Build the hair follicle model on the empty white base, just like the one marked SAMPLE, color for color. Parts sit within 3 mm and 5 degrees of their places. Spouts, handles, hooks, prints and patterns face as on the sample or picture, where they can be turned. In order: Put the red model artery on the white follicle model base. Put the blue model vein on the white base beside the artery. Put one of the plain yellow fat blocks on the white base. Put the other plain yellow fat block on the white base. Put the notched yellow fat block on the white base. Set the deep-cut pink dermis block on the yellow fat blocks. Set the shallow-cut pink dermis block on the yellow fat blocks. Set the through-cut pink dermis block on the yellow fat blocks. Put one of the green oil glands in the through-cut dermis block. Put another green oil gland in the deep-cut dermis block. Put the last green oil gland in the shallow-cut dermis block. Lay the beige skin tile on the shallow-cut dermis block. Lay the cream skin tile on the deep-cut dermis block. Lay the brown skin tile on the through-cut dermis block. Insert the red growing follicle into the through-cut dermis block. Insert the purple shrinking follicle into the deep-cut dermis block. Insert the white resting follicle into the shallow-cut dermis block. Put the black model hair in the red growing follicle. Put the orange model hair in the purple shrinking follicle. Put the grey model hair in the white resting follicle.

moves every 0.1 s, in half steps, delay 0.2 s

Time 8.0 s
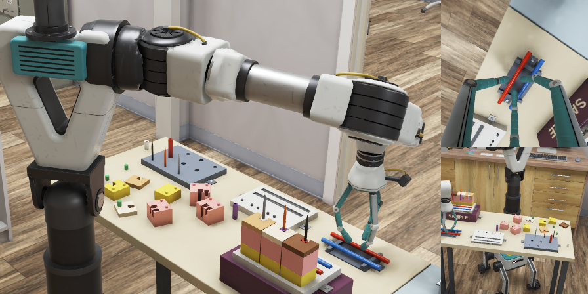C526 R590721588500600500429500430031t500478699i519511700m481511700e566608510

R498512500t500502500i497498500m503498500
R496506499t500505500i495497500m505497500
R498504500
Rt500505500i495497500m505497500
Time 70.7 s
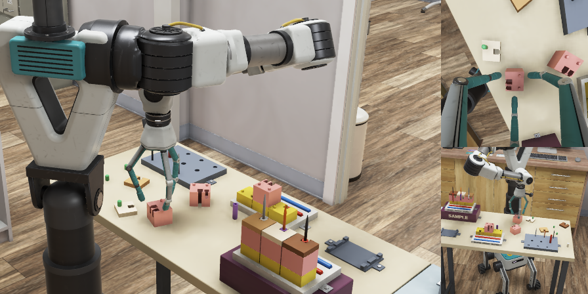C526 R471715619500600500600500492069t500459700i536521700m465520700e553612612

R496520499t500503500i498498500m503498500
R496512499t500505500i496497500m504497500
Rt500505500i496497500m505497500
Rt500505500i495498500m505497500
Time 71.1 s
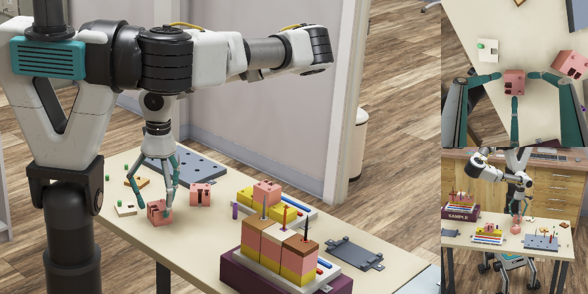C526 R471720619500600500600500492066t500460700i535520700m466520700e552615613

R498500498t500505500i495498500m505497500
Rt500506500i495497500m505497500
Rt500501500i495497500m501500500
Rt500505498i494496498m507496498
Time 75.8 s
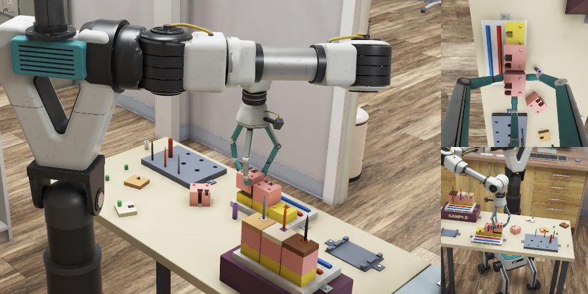C526 R528707638500600500403500474050t500469699i528516699m474515699e574608567

R496508497
R496512497
R496514497
R496514497
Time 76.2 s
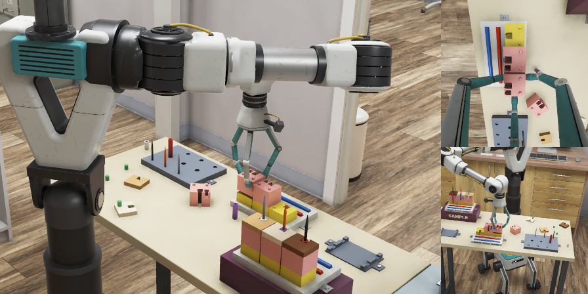C526 R528708638501600500403501475050t500468699i528516699m474515699e574608568

R496512497
hold
Ri482489495m515491496
hold
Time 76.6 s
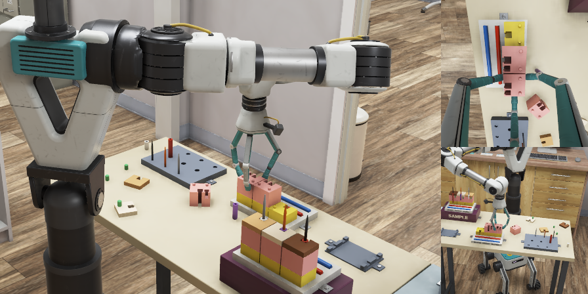C526 R528710638501600500403501475050t500468699i528515699m475515698e574608568

hold
R498502498
R498500498t500511498i487492497m511493498
R498498498t500504499i496497499m504498499
Rt500499500i501500500m499500500
Rt500499500i501500500m499501500
Rt500498500i501500500m499501500
Rt500498500i502501500m498501500
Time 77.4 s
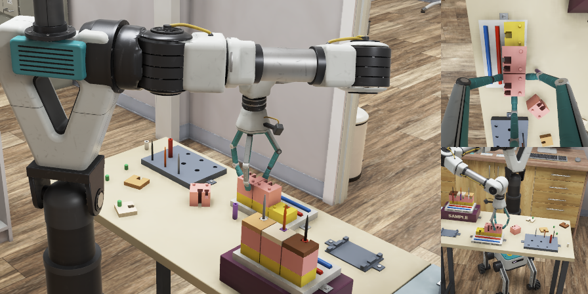C526 R528710638501600500403501475055t500465699i530516699m472516699e574608568

Rt500495500i504502500m495503500
Ri504503500m495503500
Rm496503501
R496492497t500499501
R496482497
R494464499502498500500m499500500
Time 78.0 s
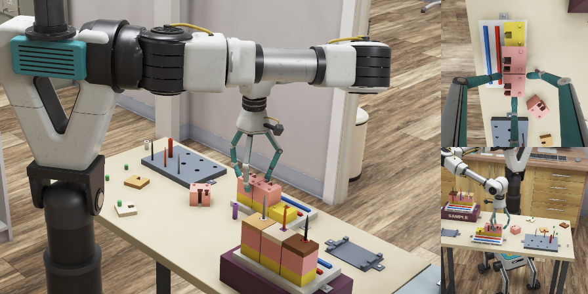C526 R528710638501600500403501475065t500461699i534519699m467519699e574608568

R490446500502494500500
R473440502500482500500e502482498
R450446506500468500500e496480524
R419466513498446500500e488488557
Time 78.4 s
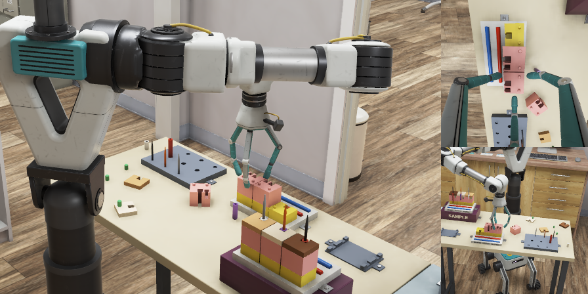C526 R528705638501600501404501473066t500460700i534519699m466520700e574607567

R389486520498424500500e479496588
R373510521498414500500t500499500i502501501m499501500
R373532519498414502500
R392550514500428502500
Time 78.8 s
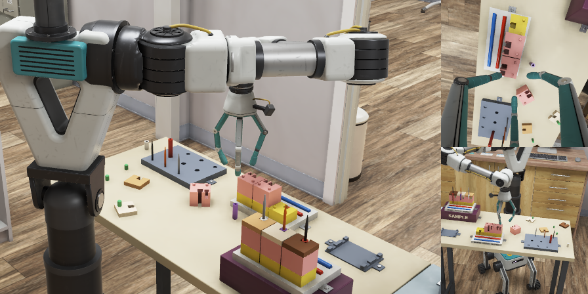C526 R514700640501600501417501444066t500460700i534519699m466520700e571605580

R421562509500446502500
R450560506502468500500
R475548502502484500500
R490530498
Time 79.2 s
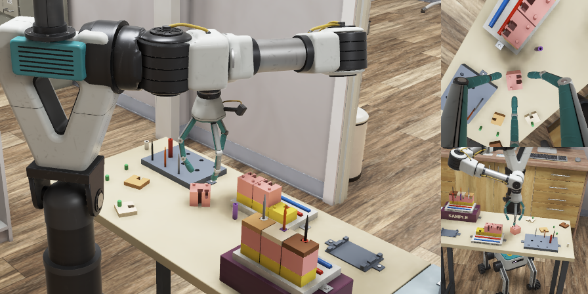C526 R498708643500600500445500416069t500459700i536520700m465520700e565610594

hold
R498504498
hold
hold
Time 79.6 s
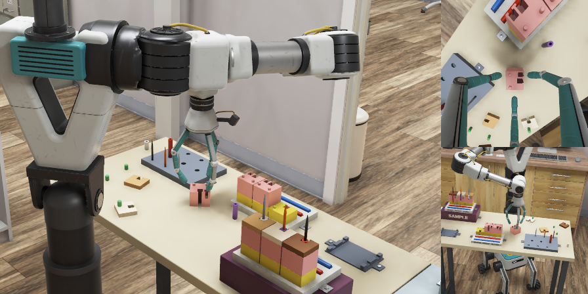C526 R496713643500600500449500414069t500459700i536520700m465520700e565612595

hold
R496508497
R496520497
R498532498
R498536500
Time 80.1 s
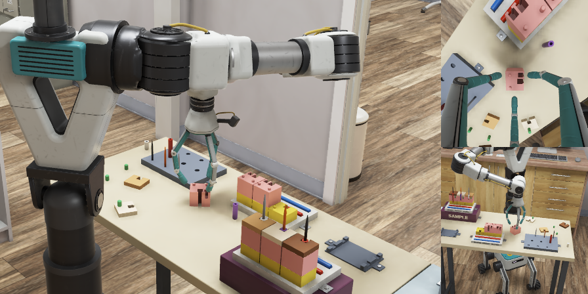C526 R496714643500600501449500414069t500459700i536520700m465520700e565612595

R498534500e497508504
R496530497
R498522500500500500500
R498516498t500503500i497499500m502499500
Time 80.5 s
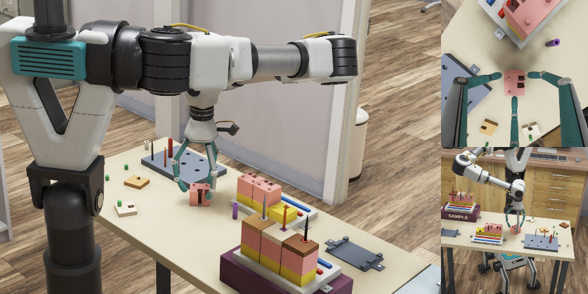C526 R496721643500600500449500414069t500459700i536520700m465520700e563614597

R498510498t500505500i495498500m504497500
Rt500505500i495497500
Rt500505500i495497500m504497500
R496500499t500505500i495497500m505498500
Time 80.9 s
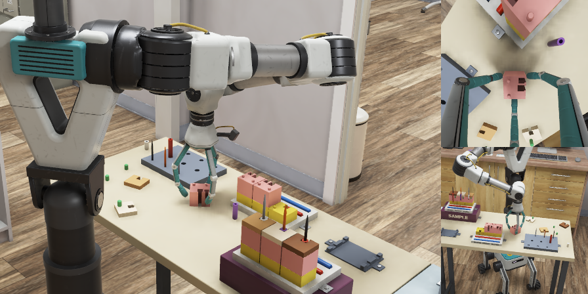C526 R496723643500600500449500414060t500464700i532518700m468518700e563615597

Rt500506500i495497500m505498500
Rt500501500i499499500m505498500
Rt500504499i495496498m504497499
R498498498t500509497i487492496m510493497
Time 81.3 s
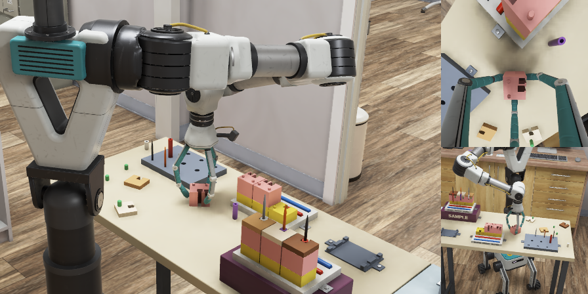C526 R496723643500600500449500414054t500467700i529517700m472517700e563615597

Rt500515496i481489494m516490495
Rt500515496i481489495m517490495
Rt500514497i482488495
hold
R498490500
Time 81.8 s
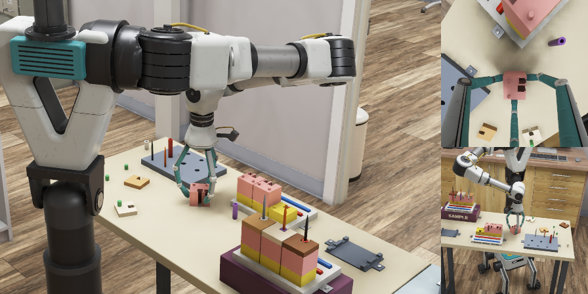C526 R496723643500600500449500414050t500469699i527517699m473515699e563615597

R498484498m517491495
R503468496500494500500
R510452491500484500500
R527432484500462500500
R545416475500440500500
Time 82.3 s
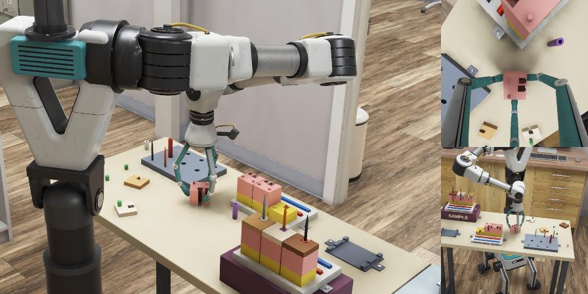C526 R496721643500600500450500413050t500469699i528517699m473516699e564614596

R564400466500416500500
R578390458500398500500
R587390454500384500500i482487495
R589400452500378498500
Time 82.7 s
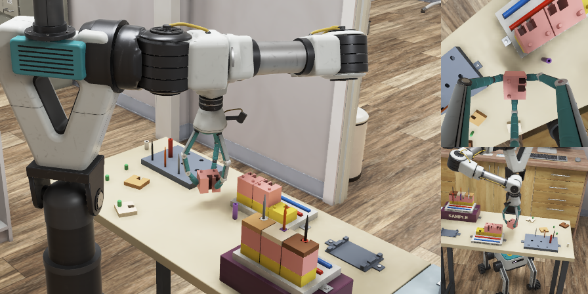C526 R503710640500600500476500403050t500469699i528517699m473516699e568609587

R591416450500376498500
R591434452498376498500
R591454450498376500500
R591470452498374500500
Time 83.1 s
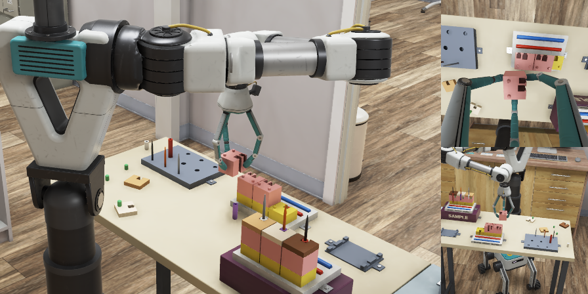C526 R518693633500600501541501409050t500469699i528517699m474516699e574603566

R591484452500376500500
R589494452500378498500
R582512457500388498500
R571532461500402498500
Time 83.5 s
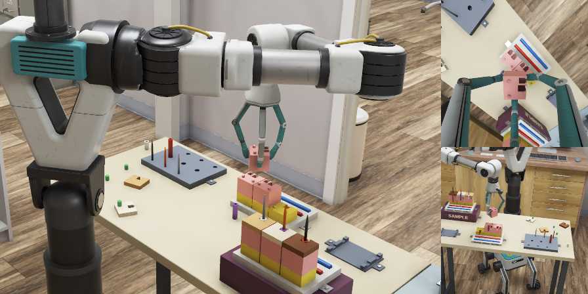C526 R535687624499600500594501465050t500469699i528517699m474516699e575604543

R551558472498426500500
R534578481500450500500
R516586489500474498500
R505582495500488498500
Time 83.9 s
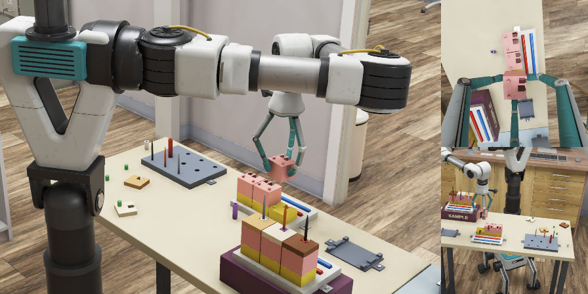C526 R547693618500600500598500518050t500469699i528517699m474516699e574605535

R498564498i483486495
R496544497
R496522497
hold
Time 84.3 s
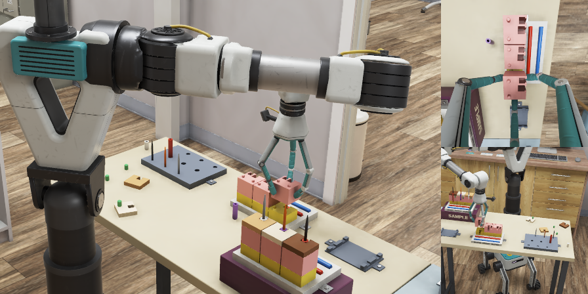C526 R549707617500600500597500526050t500469699i528516699m474516699e575606538

hold
hold
R498496500
hold
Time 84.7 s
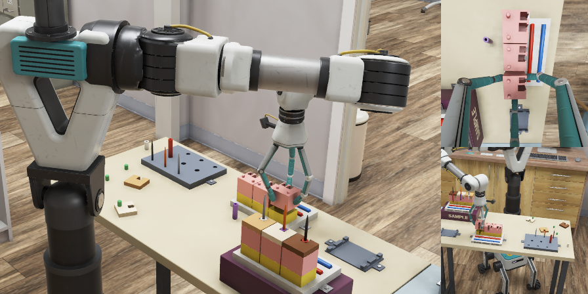C526 R549709617500600500597500526050t500469699i528516699m474516699e575606538

hold
R494500501502502500500
R491504503502502498500
R491506503502502498500i482488495m515490496
R491504503502502498500
R496504501
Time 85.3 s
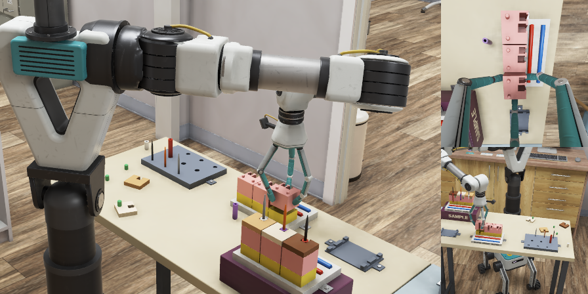C526 R548710618500600501597499525050t500469699i528516699m474516699e575606538

R496508499
R496512497
R496514497
R496512497
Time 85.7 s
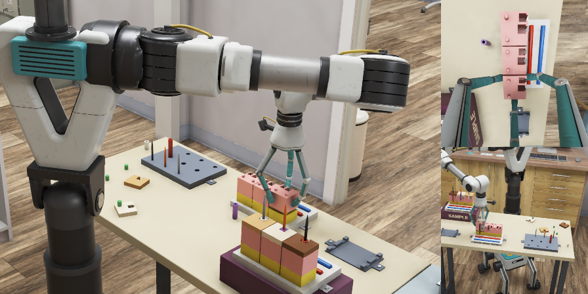C526 R548712618501600501597499524050t500469699i528516699m474515699e575606539

R496510497
hold
hold
hold
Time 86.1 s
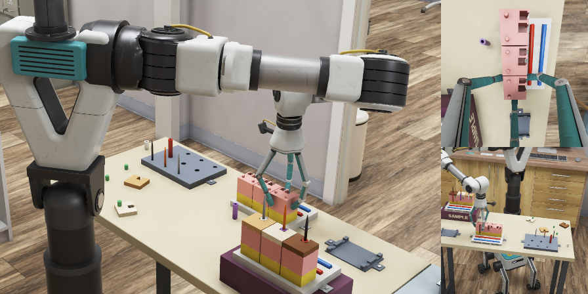C526 R548713618501600502597499524050t500469699i528517699m474516699e575606540

R496502497
R496500497t500510498i486490496m512493497
R496498497t500503499i495497499m504497499
Rt500499500i501500500m499500500
Rt500499500i501500500m499500500
Rt500498500i501501500m499501500
Rt500498500i502501500m498501500
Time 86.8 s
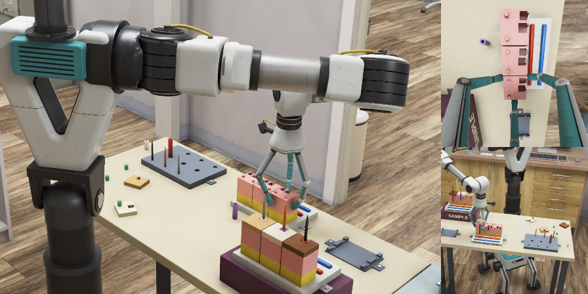C526 R548713618501600501597499524053t500468699i529518699m472516699e575606540

Rt500495500i504502500m494503500
Rt500495500i505502500
R498496500i503501500
Rt500498501i501500500
Rm499500501
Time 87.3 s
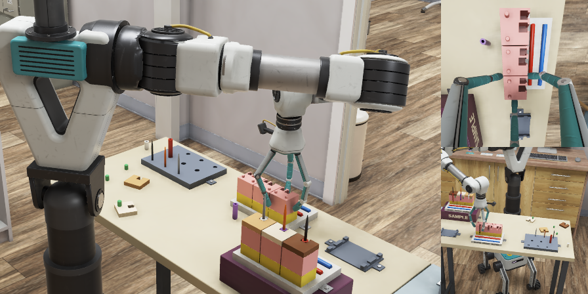C526 R548713618501600501597499524065t500462699i534520699m466520699e575606540

R498496500
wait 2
R498488500
R498474500
R498450498
R496428497
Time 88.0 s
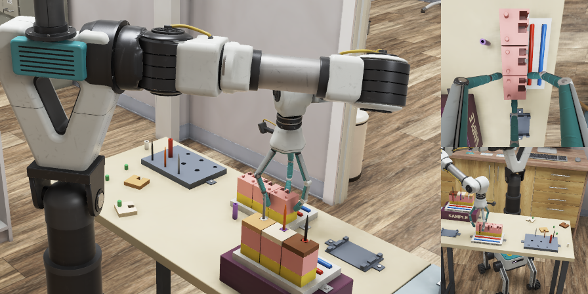C526 R548712618501600501597499524067t500461700i534520699m466520700e575606540

R488414498500504500500
R473410502500508500500t500503500i498499500m503499500
R448426506500520500500t500509500i493496500m508496500
R421448509500530500500t500512500i490494500m511494500
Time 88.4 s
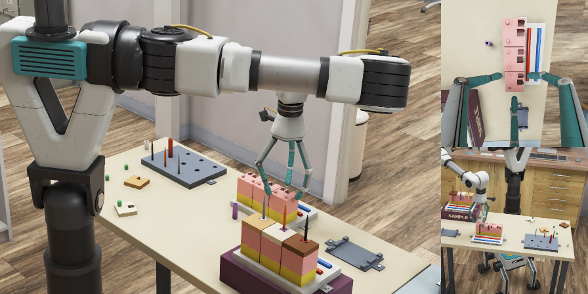C526 R547701618501600502597499523066t500461700i534520699m466520700e574605536

R386472513500544500500t500512500i490494500m511493500
R362486515500554502500t500512500i490494500m511493500
R343494516500562502500t500505500i491495500m505497500
R337496517500566502500t500504500i496498500m504498500e497504637
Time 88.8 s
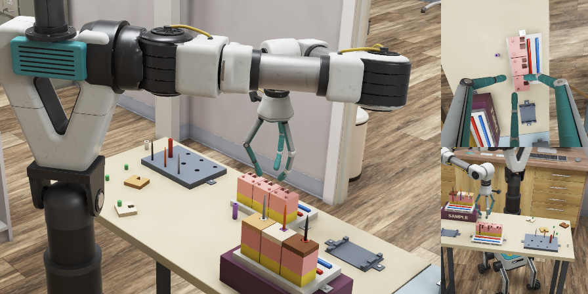C526 R534693620501600502600499505039t500475700i524514699m478513700e575605545

R335498517500568502500t500503499m503498499e486500654
R337498519500568502500t500507498i495497498m509495497e472502666
R337496517500568502500t500501500i499499500m501500500
R335498517500568502500t500498501
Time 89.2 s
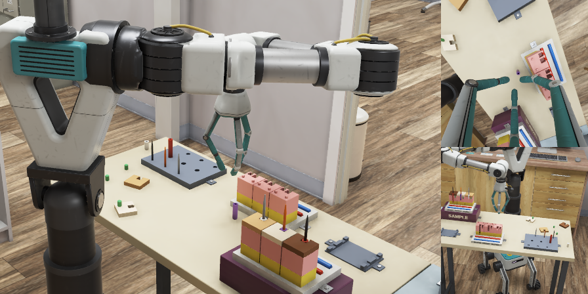C526 R508693623501600501595499469025t500482699i518511699m484509699e573606571

R335504515500568502500
R335514517500568502500m498501500e402530670
R335534517500568502500e392540658
R339552518500566502500
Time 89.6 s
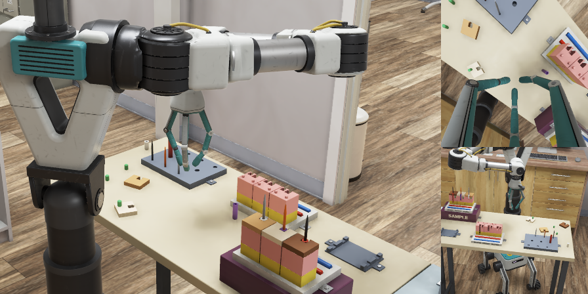C526 R485693626501600501580500439024t500482700i516509699m485509700e565608595

R352576514500560502500
R372590511500552502500
R405592508502540502500
R436582506502528502500
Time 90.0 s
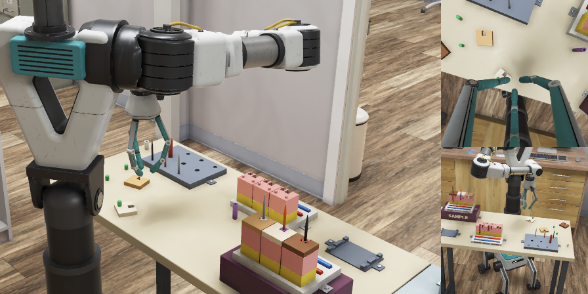C526 R456702629501600500549499413025t500481700i516509699m484510699e540620624

R465560502
R484540499
R494522497
R498510498
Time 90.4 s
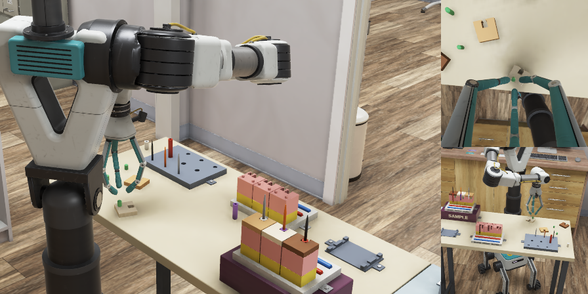C526 R445715631500600500535500406025t500481700i516509699m484510699e533628628

hold
hold
hold
hold
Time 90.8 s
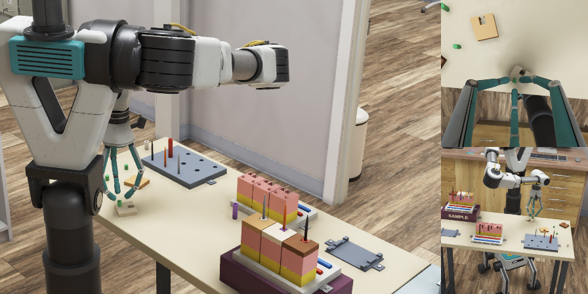C526 R445718631499600500535500406025t500481700i516509699m484510699e532630627

hold
R496498497
hold
R496500497
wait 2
R498504498
R496510497500500498500
R496516497
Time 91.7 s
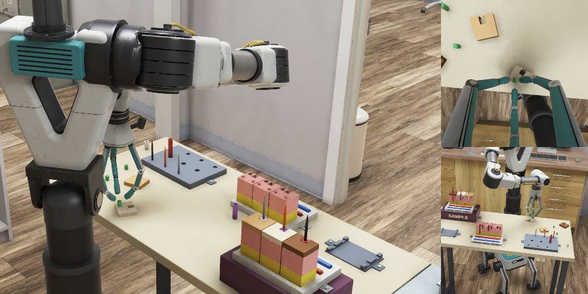C526 R445718630499600500535500406025t500481700i516509699m484510699e532630627

R496518499
R498514500
R498510500t500503500i498499500m502499500
R498506498t500505500i496498500m504498500
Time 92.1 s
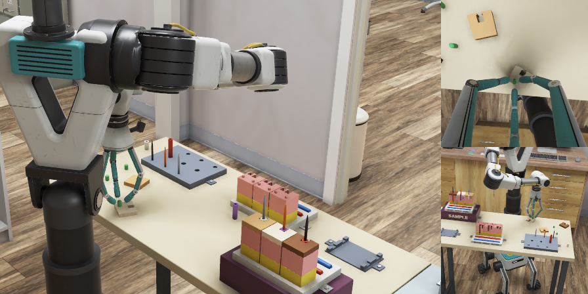C526 R445721630500600500534500406025t500481700i516509699m484510699e531631627

Rt500505500m504498500
R498502498t500505500i496498500m504498500
Rt500505500i496498500m504498500
Rt500505500i496498500m504498500
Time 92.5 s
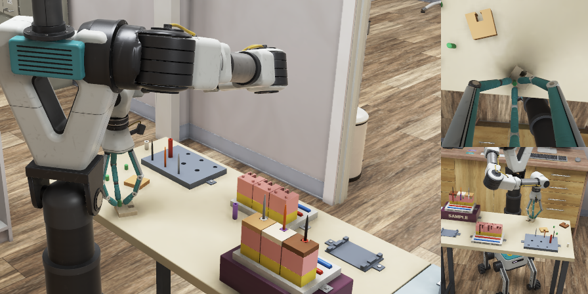C526 R445722630500600500535500406016t500487700i513508699m487508699e531632627

Rt500505500i496498500m504497500
Rt500502499i499499499m501499499
Rt500504498i495496498m505496498
hold
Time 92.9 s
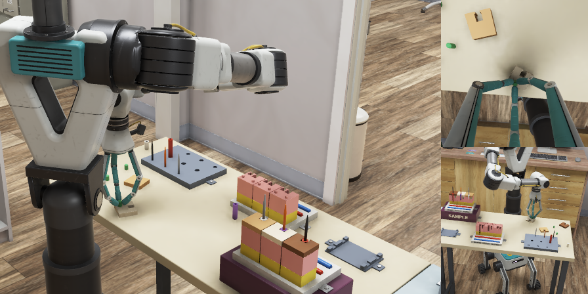C526 R445722630500600500535500406009t500491700i510506700m490506700e531632627

Rt500505499i494496498m506496498
Ri494497498m506497498
hold
R496494497
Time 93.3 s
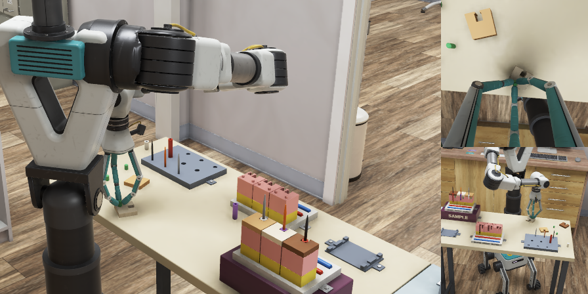C526 R445722630500600500535500406008t500491700i510506699m490506699e531632627

R496490497e504488503
R498478500
R500464500
R514444498
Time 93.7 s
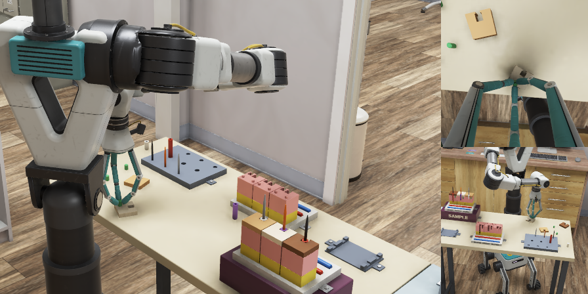C526 R445721630500600500535500406008t500492700i509506699m491506699e531631628

R535428496
R568418493
R603416491
R632424490
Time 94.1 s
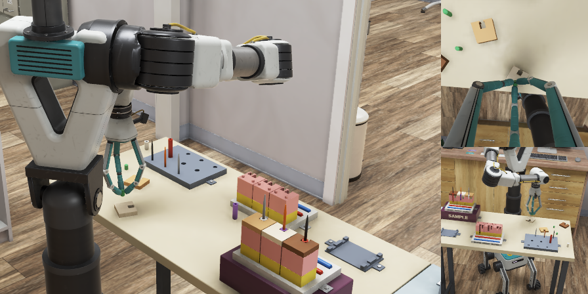C526 R450711630500600500534500406008t500492700i509506699m491506699e537625625

R652436489
R662454487e628446339
R666470487e615452325
R666484487e595458319
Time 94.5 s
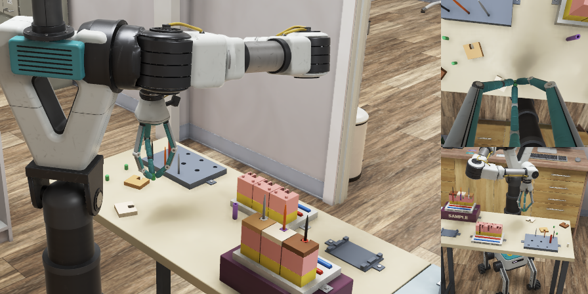C526 R473700629500600500534501406008t500492700i509506699m491506699e558615605

R666492487
R664496487
R666498487
R666498487
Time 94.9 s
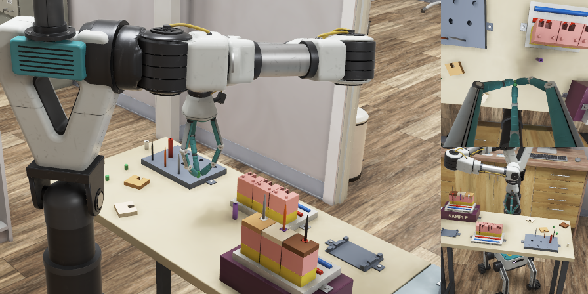C526 R498698627499600500535500406008t500492700i509506699m491506699e570610583

R666498487
R658498488
R646496488
R619500490
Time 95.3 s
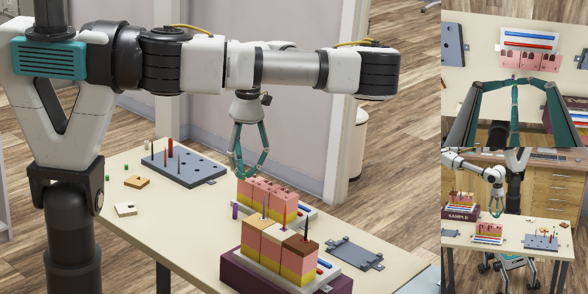C526 R529698625499600500534500406008t500492700i509506699m491506699e575606552

R586508492
R552516494
R523520498
R506518499
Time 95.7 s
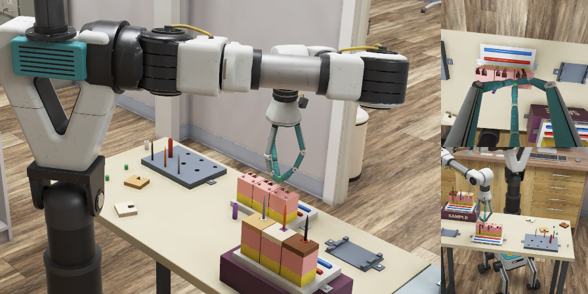C526 R546699624499600500535500406008t500492700i509506699m491506699e575605542

hold
hold
hold
R496498497
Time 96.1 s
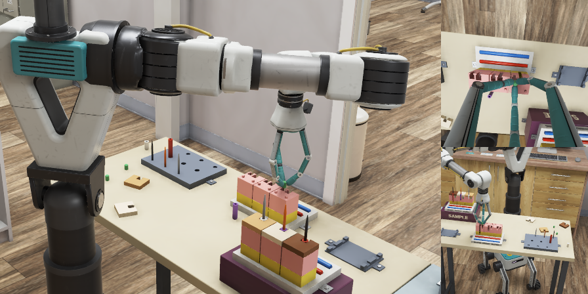C526 R548702624500600500535500406008t500492700i509506699m491506699e575606543

Rt500504498i494498498m506498498
hold
hold
hold
hold
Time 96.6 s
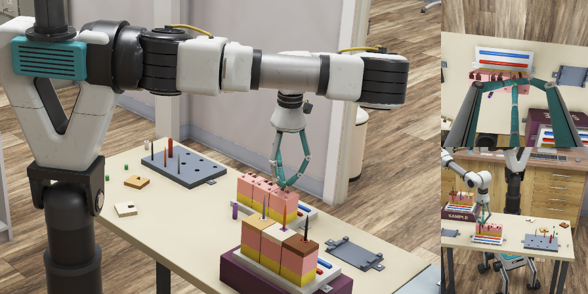C526 R548702624500600500535500406008t500492699i509506699m491507699e575606542

R496500501
R495504503
R493506503
R496508501
R496508499
R498508500
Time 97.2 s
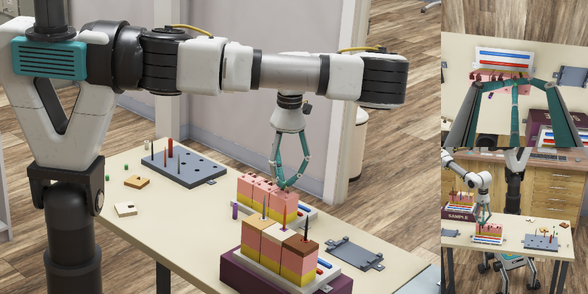C526 R547703624500600500535500406008t500492699i509506699m491507699e575606543

R498506500495500505500
R500504502492500509500
R500502502492500509500
R498500500495500505500
